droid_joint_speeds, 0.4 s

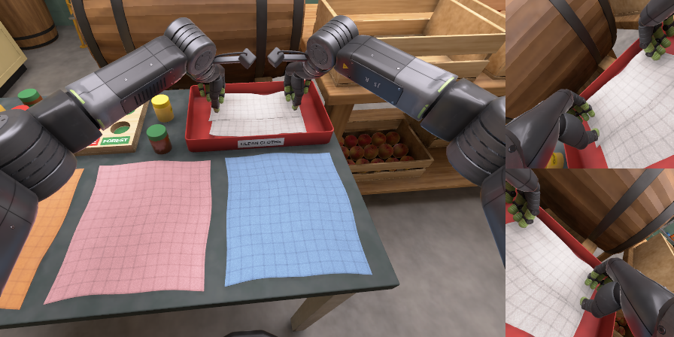R joints 94 25 -82 63 -115 62 -148, 712 -145 36, -2 0 -100, 99 16 -2, 23, tips 15 28 124, 21 66 125, 4 66 126, -13 66 122, -28 68 110. L joints 92 14 -77 60 54 -68 42, 707 56 39, 0 1 -100, -99 12 0, 23, tips 15 -28 124, 21 -66 126, 4 -66 125, -12 -66 122, -28 -68 110. Torso joints 188. Base. Head -3 42. Camera 156 -5 444, 63 -4 -78, -5 -100 1

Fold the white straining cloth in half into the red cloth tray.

[-0.05, 0.02, -0.02, 0.05, -0.06, -0.05, 0.06, 0.76, 0.000, 0.000, 0.000, 0.000, 0.000, 0.000, 0.000, 0.000, 0.000, 0.000, 0.000, 0.000, 0.000, 0.000, 0.000, -0.05, 0.02, -0.01, 0.04, -0.04, 0.03, 0.04, 0.76, 0.000, 0.000, 0.000, 0.000, 0.000, 0.000, 0.000, 0.000, 0.000, 0.000, 0.000, 0.000, 0.000, 0.000, 0.000, 0.000, 0.000, 0.000, 0.000, 0.00, 0.00]
